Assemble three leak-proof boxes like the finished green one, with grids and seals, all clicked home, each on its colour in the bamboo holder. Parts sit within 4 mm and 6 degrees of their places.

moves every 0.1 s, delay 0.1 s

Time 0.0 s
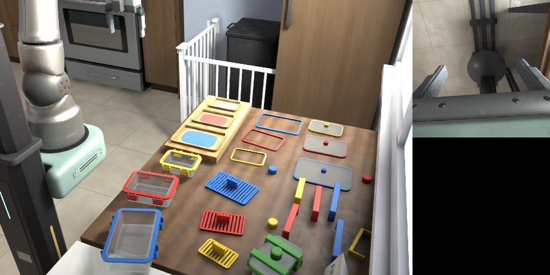C533 R427608582500600500593500463110e399515503

hold
B501500497
B503500489
B507500478
B511500467
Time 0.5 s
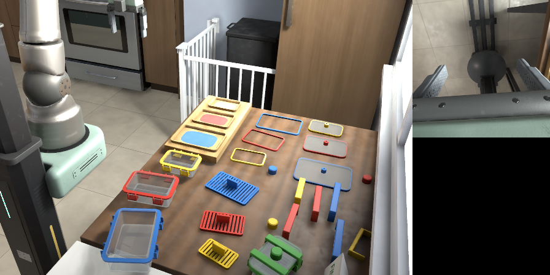C533 R430608582500600500592500461110e399515503

B514500457
B517501448
B519502440
B521503434
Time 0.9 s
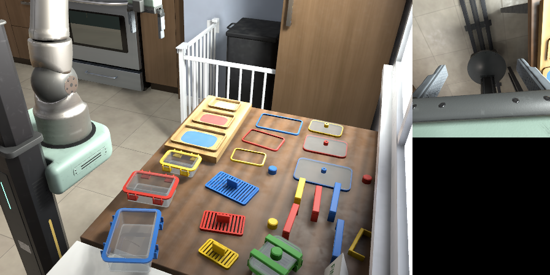C533 R451608581500600500584500446110e408515509

B523504429
B524506426
B524508424
B524508424
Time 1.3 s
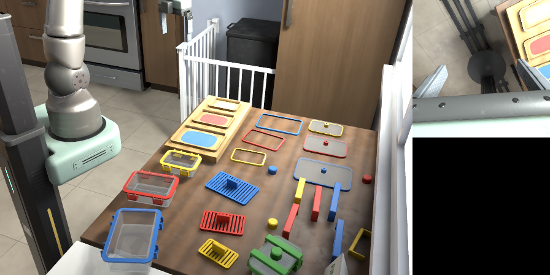C533 R476608575500600500570500429110e418515514

B523510425
B521511429
B519511434
B516511439
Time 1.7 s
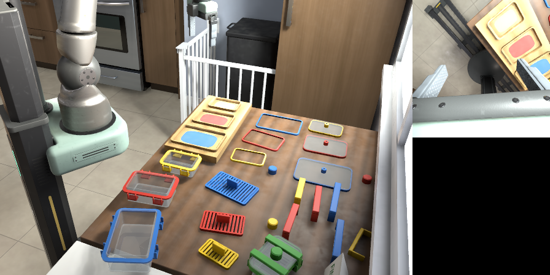C533 R497608565500600500552500415110e427515519

B513510447
B511509456
B508507466
B505505476
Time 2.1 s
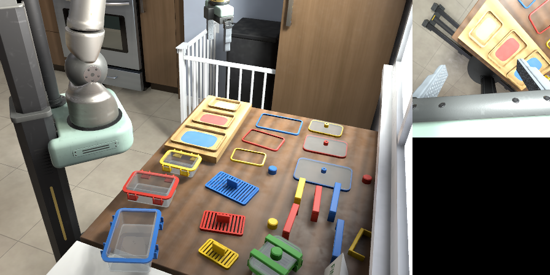C533 R508608557500600500540500408110e431515521

B503502487
hold
hold
hold
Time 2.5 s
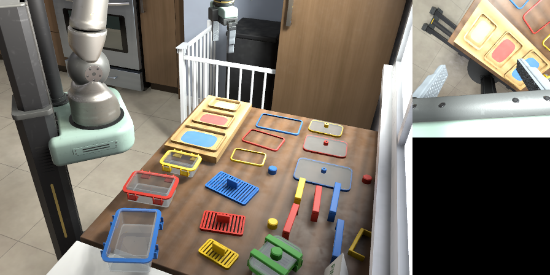C533 R509608555500600500538500407110e432515521

hold
R497495493500502500500
R494491483500504500478
R489491468500508500500
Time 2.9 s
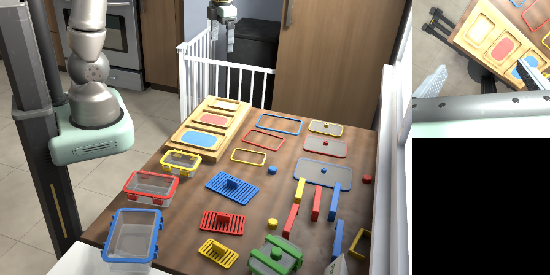C533 R508606551500600500535500406108e429515519

R484495456500511500500
R480499447500513500500
R479503443500515500500
R479508442500515501500
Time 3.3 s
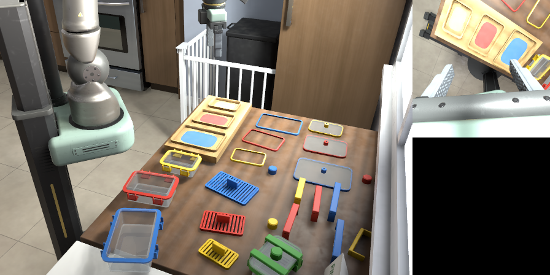C533 R500605529501600500515500401088e417513511

R480511443500515501500
R480516443499514500500
R479520444499514500500
R480525447500514500500
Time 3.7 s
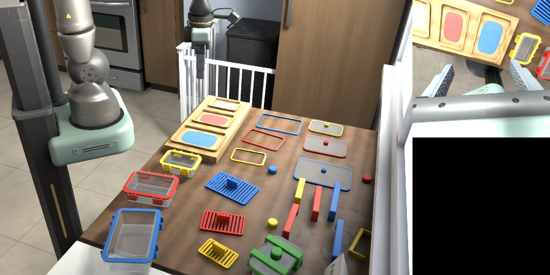C533 R492611506500600500496500400088e411513508

R482530449499513500500
R483536452499512501500
R485542456499511501500
R487548464499509500500
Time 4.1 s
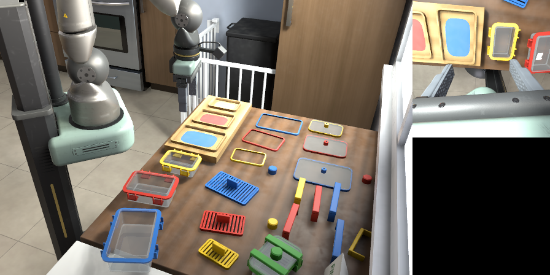C533 R483628482499600501474500403088e417513507

R490552471499507499500
R494551480499505500500
R496546489500503500500
R498534495
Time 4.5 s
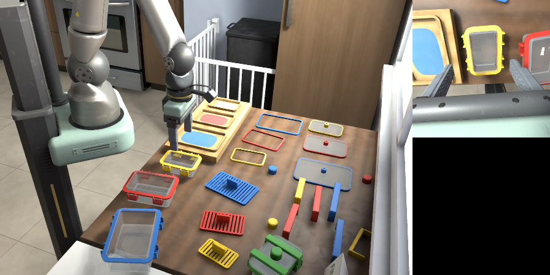C533 R479650473500600501466500406088e440517506

R499521498
R500510500499500500500
hold
hold
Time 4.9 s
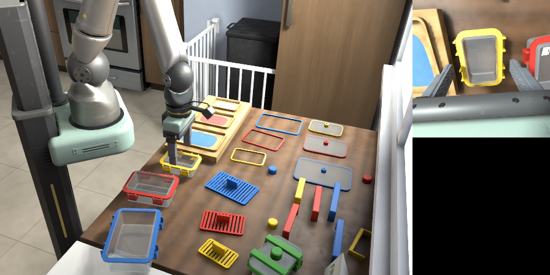C533 R479656472500600500466500406088e446519504

hold
R500508500
R500516501
R500517500500499500500
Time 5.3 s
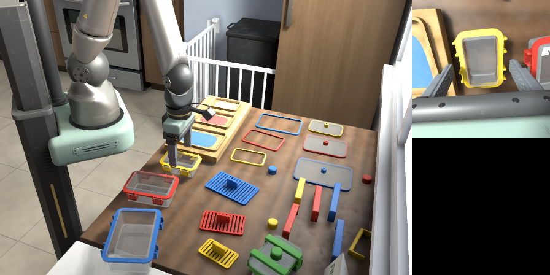C533 R479659472500600500466500406088e448520504

R500514500
R500508500
hold
hold
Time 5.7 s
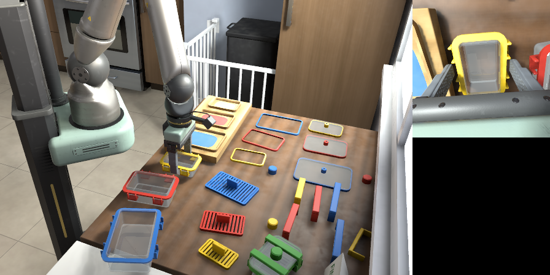C533 R479664472500600500467500406088e453523501

R500500500500500500460
R500500500500500500460
R500500500500500500460
R500500500500500500490
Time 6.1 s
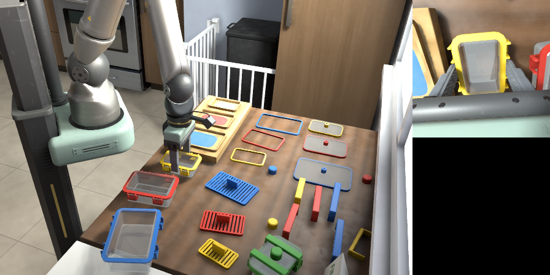C533 R479663472500600500467500406073e453523501

R500500500500500500490
R500500500500500500490
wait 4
R500490501
R501478503
R505467512
